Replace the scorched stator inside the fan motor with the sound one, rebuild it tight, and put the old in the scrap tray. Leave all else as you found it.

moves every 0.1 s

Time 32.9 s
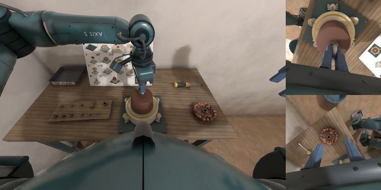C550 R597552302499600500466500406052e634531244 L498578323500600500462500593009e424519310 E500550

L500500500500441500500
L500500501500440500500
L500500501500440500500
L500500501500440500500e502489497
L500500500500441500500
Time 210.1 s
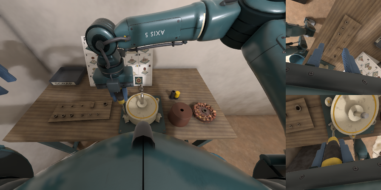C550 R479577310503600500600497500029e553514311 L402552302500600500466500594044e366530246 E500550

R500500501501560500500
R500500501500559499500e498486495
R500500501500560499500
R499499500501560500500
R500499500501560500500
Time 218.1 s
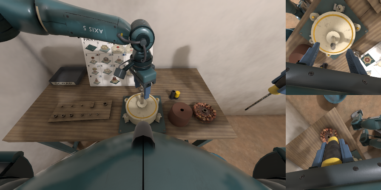C550 R597552302500600500466500406029e634532244 L498580323500600500448500586064e427509308 E500550

hold
hold
L500502500
L500513500
L501525500
L501531500
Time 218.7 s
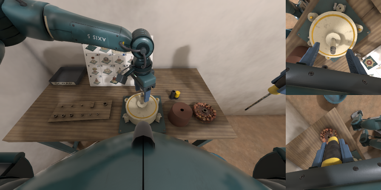C550 R597552302500600500466500406029e634531244 L498587323500600500448500586064e427511309 E500550

L501531500
L500528500
L500524500
L500521500
L500519500
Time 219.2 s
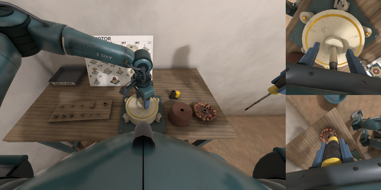C550 R597552302500600500466500406029e634531244 L498600323499600500448500586064e429518311 E500550

L500511500
L500504500
hold
L500500500500500500460
L500500500500500500460
L500500500500500500460
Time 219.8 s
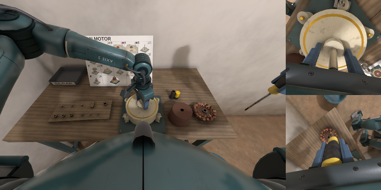C550 R597552302500600500466500406029e634531244 L498602323500600500448500586052e430520312 E500550

L500500500500500500460
L500499500500500500490
L500499500500500500490
L500499500500500500490
hold
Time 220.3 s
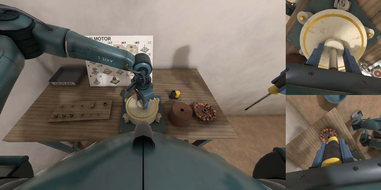C550 R597552302500600500466500406029e634531244 L498602323500600500448500586048e430520312 E500550

hold
hold
hold
hold
hold
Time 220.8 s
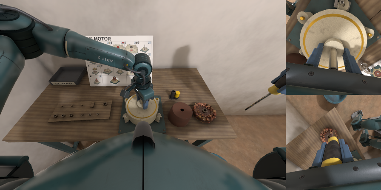C550 R597552302500600500466500406029e634531244 L498602323500600500448500586048e430520312 E500550

hold
hold
L500497500
L500495500
L500493500
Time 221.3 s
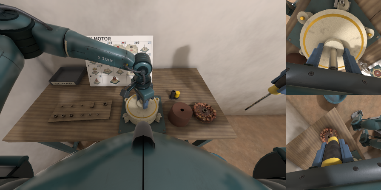C550 R597552302500600500466500406029e634531244 L498602323500600500448500586048e429520312 E500550

L500494500
L500494500
L500494500
L500495500
hold
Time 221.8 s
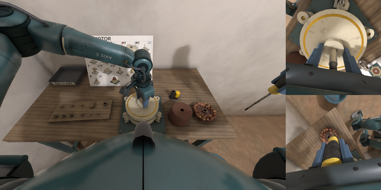C550 R597552302500600500466500406029e634531244 L498599323500600500448500586048e429519311 E500550

hold
hold
hold
hold
L500500500
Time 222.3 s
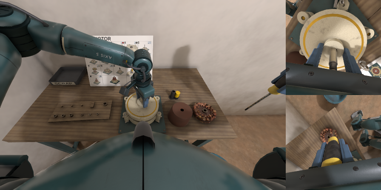C550 R597552302500600500466500406029e634531244 L498599323500600500448500586048e429519311 E500550

hold
hold
hold
L500497500
L500495500
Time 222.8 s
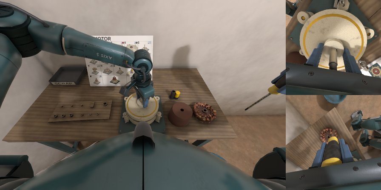C550 R597552302500600500466500406029e634531244 L498599323500600500448500586048e429519311 E500550

L500494500
L500494500
L500494499
L500494500
L500496500
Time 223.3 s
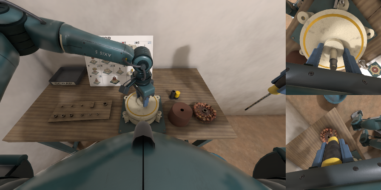C550 R597552302500600500466500406029e634531244 L498597323500600500448500586048e429517311 E500550

hold
hold
L500482500
L500464500e496480493
L500455500e497477492
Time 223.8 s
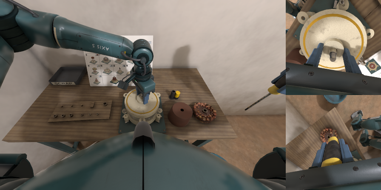C550 R597552302500600500466500406029e634531244 L498592323500600500448500586048e428514309 E500550

L500457499e496479492
L500458500e497481492
L497459500e495482491
L483465503500501500500e483487490
L467474506500503500500e469493488
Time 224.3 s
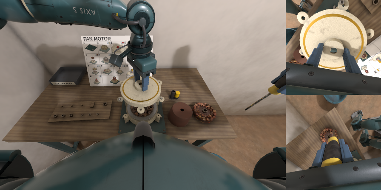C550 R597552302500600500466500406029e634531244 L497570323500600500449500586048e424504305 E500550

L453487507500505500500e459500485
L448495508500506500500e456505483
L446499509500506500500e456509481
L445499509500505501500e459510480
L445499509500505501500e461511478
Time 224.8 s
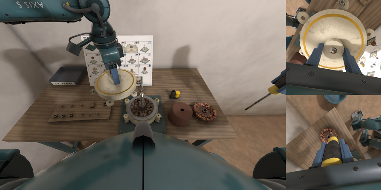C550 R597552302500600500466500406029e634531244 L469565327500600500458500591048e401507296 E500550

L446499509500505500500e464511476
L446499509500506500500e467512475
L445498509500506501500e470512475
L446498509500505501500e473511475
L446499509500505500500e477511476
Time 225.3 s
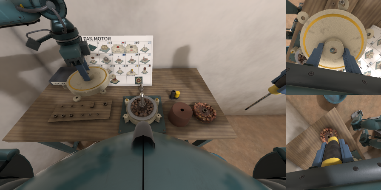C550 R597552302500600500466500406029e634531244 L440565332500600500467500594048e384514283 E500550

L446499509500505500500e479511476
L445498509500506500500
L446498509500506501500
L446499509500505501500
L447499509500505500500
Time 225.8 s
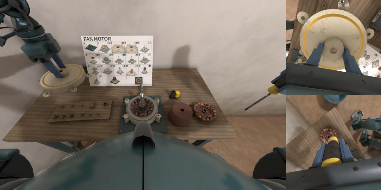C550 R597552302500600500466500406029e634531244 L415566336500600500476500597048e375520272 E500550

L446498509500506500500
L446498508500506501500
L446499509501505501500e497500494
L446499509501505500500
L446498509500506500500
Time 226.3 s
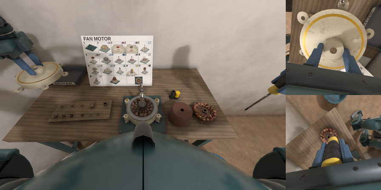C550 R597552302500600500466500406029e634531244 L383566341500600500487500599048e373522268 E500550

L447502509500506501500
L449508510500506501500
L454520509500506500500
L461531508501505500500
L473542505
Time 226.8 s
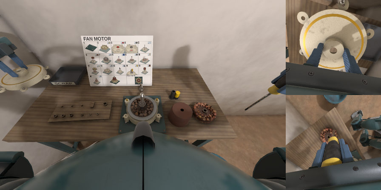C550 R597552302500600500466500406029e634531244 L358574345500600500497500600048e374525272 E500550

L485549504500501501500
L494553503
L499554502
L501554501e503515505
L501551500
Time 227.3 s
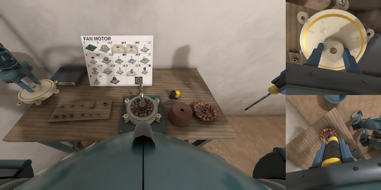C550 R597551302500600500466500406029e634531244 L353602346500600500498500600048e375534275 E500550

L501537500
L501523500
L501512500
L500507500
L500502500
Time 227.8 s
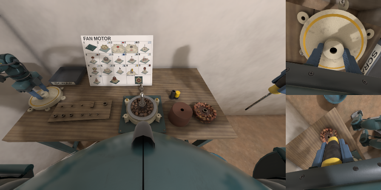C550 R597551302500600500466500406029e634531245 L353614346499600500498500600048e376538278 E500550

hold
hold
hold
L500501500500500500516
hold
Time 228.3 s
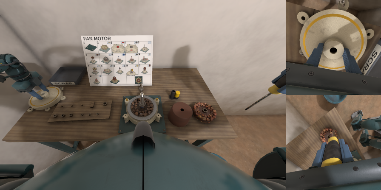C550 R597551302500600500466500406029e634531245 L353614346499600500498500600048e376538278 E500550

hold
hold
hold
hold
hold
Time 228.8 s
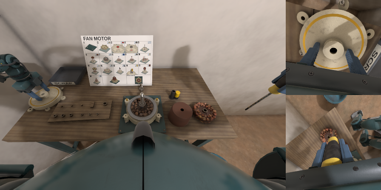C550 R597551302500600500466500406029e634531244 L353614346499600500498500600064e376538278 E500550

R497499501 L501496499
R478496505500497500500 L508482498500500498500
R457493509500493500500 L518468497500499496488
R446492511500492499500 L535473495500498494500
R445492512500492500500 L549487491500497491500
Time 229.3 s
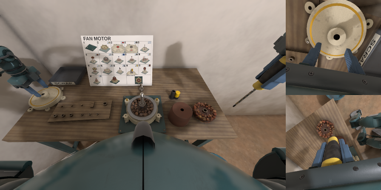C550 R583549305501600500473500404029e632525255 L361605345504600500497500600053e374535273 E500550

R445492512500492500500e481470540 L556495490500497489500
R445492512500492500500 L557496491501497489500
R445491512500492500500 L558496491501497489500
R445491512500492501500 L557496490500497489500
R446491512500492501500 L557496491500497489500e498499494
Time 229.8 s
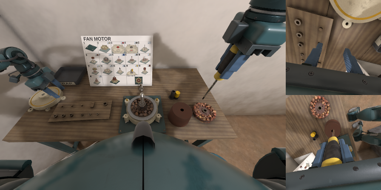C550 R554545311502600500487500401029e618511277 L391603340522597502491500600052e370535266 E500550

R446492512500492500500 L557496490501497489500e499498496
R446492513500492500500 L557495491501498489500
R445492513500492500500e455482530 L557495491501498489500
R446491513500492500500e453482526 L557495491501497489500
R446491512501492500500e451485523 L557495490501497490500
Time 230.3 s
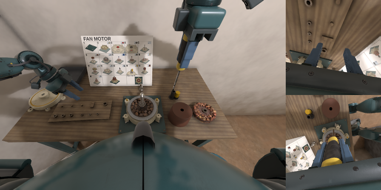C550 R526541317503600500502499400029e595501294 L420600335540591506486500599052e370534265 E500550

R446492512501492500500e450489520 L556495491502497490500
R447495512501492500500 L556495492502497489500
R455507511500493500500 L556495491502497489500
R466518508500495500500 L556494491502497489500
R482516505500497501500 L557494491502498489500
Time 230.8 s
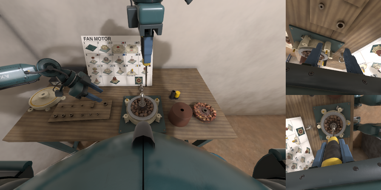C550 R501543323503600500515500401029e572499303 L450598331556582511481500598052e372535269 E500550

R494506502501499501500 L556494492502498490500e510500520
L556494491502497490500e512498522
L556494491502497490500e515498525
R501500500 L555495491502497489500e518499527
L555494492503497490500e521501529
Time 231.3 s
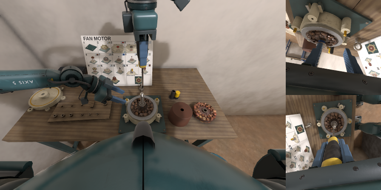C550 R499544323503600501516501401029e571500304 L477595327568572516476500597052e379535282 E500550

L555494491503497490500e524504530
L552494491502497490500
L533495494501498493500
L512498498
hold
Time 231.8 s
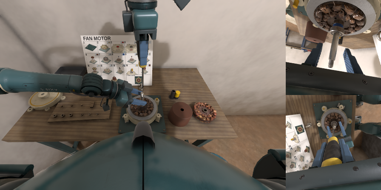C550 R499544323503600501516500401029e571500303 L500592323577561522472500596052e388538292 E500550

L499500501
R500501500 L499501501
R500506500 L500508501
R501512500 L499516501
R501515500 L500518500
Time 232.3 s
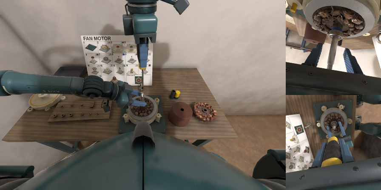C550 R499546323503600501516501401029e572501304 L500594323577560522472500596052e388540293 E500550

R501515500 L500517500
R500512500 L500514500e502507501
R500508500 L499511500500500500460e501505500
R500507500 L500506500500500500460e501504500
R500510500 L500502500500500500460e500501500
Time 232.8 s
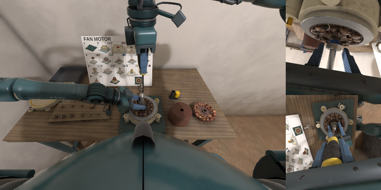C550 R499552323502600501516501401029e572503305 L500602323577560522472500596040e389545293 E500550

L500500501500500500460e499499500
hold
hold
L500500501
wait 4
L500500502
hold
hold
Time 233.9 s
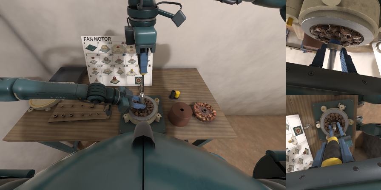C550 R499552323502600502516501401029e572503305 L500602323577560522472500596034e389545293 E500550

L501500501500504500500
L500501501500508500500
L500501501500511500500
L499501502501511501500
L499501502501514501500
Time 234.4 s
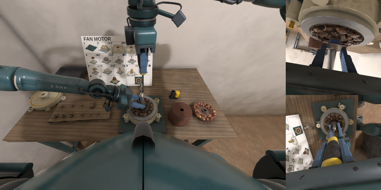C550 R499552323502600502516501401029e572503305 L500602323579561510488500599034e392536297 E500550

L499499502500513500500
L500496502500508499500
L500494502
hold
hold
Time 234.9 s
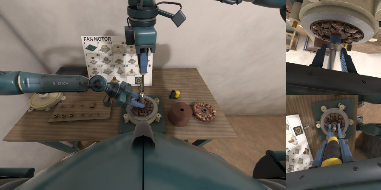C550 R499552323502600502516501401029e572503305 L500600323580560501498500600034e391543295 E500550

hold
L500490502
L500480502
L500474502
L500474502
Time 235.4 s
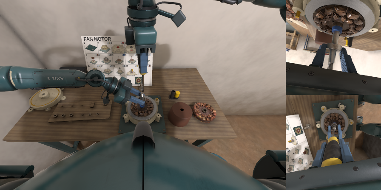C550 R499552323503600502516501401029e572503305 L500592323580561501498500600034e390539295 E500550

L500474502
L500474502e497485497
Re500502501 L500475502e498485497
L500476501
L500485501
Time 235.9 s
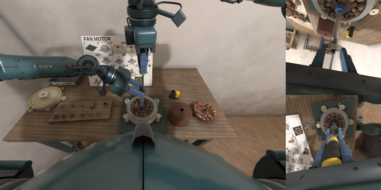C550 R499552323502600502516501401029e572502305 L500579323580560502498500600034e389532293 E500550

L499495500
hold
hold
R500489501
R503470500
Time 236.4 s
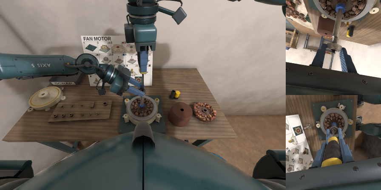C550 R500548323503600501516501401029e572502304 L500579323580560502498500600034e389532292 E500550

R517464496500502500500 L500500501
R533476491500505500500 L498498501
R546492490500507500500 L488495508500499500500
R551503489499508500500e549504482 L474494516500497500500
R553507488499508500500e550508479 L462503522500496500500
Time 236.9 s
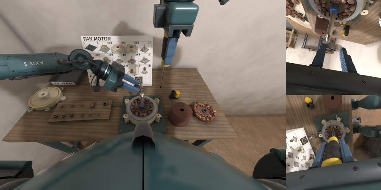C550 R517541319502600501507501400029e588499297 L494577326580560503496500600034e385532289 E500550

R553507487499508500500e549511476 L457516525500495500500
R553508488500508500500e547514473 L455523527500495500500
R553508488500508500500e544516470 L454524527500495500500
R553508488500508500500e542518467 L454523527500495500500
R553507488500508500500e539520465 L454523527500495500500
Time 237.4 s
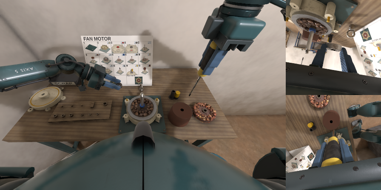C550 R548545312501600501491501400029e612507283 L468589341579560511486500599034e378540280 E500550

R553507488499508500500e535521463 L455523527500495500500
R553508488499507500500 L455523527500495501500
R553508488500507500500 L455524526500495501500
R553507489500508500500 L454523527500495500500
R553507489500508500500 L454523527500494500500
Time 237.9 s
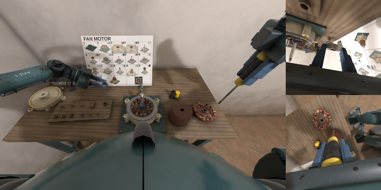C550 R575549306500600500477500403029e629520262 L444601355578560518478501597034e377546278 E500550

R551507489500508499500 L457524526500495500500
R546507490500507499500 L468527519500496500500
R539505492500506500500 L480530512
R533504493500505500500 L487530507501498501500e508511508
R521503496 L493527505
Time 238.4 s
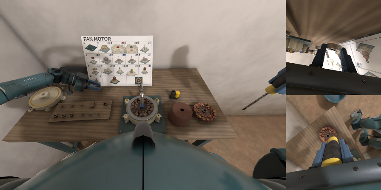C550 R595552302499600500467500406029e634531245 L431614363577560522473500596034e381553282 E500550

L497522502500499500500
L499517500
L500510500
L501505500
hold
